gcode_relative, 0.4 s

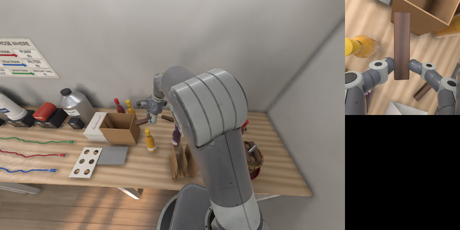R 426 472 244, -10 35 -93, 79 60 14, 20, tips 0 -24 175, 30 102 174, 0 19 177, -30 99 175. Base. Camera 13 182 840, 61 21 -76, 32 -95 0

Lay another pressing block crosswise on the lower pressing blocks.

G91 G1 X3.9 Y-49.2 Z69.3 A0.0 B0.1 C-0.6 S5.1
